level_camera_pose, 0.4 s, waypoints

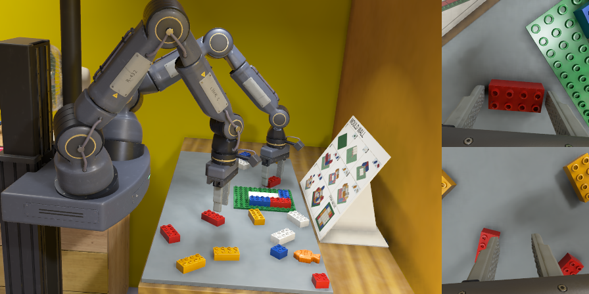R 39 567 1215, 0 100 0, -37 0 -93, 39. L 221 633 1583, 0 100 0, -66 0 -75, 75. Base. Camera 666, 2 32 95, 100 -7 0
R510642554500600500463500407039 L555658646500600500434500425075 B500500500

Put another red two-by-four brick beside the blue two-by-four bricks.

L555658646500600500434500425051
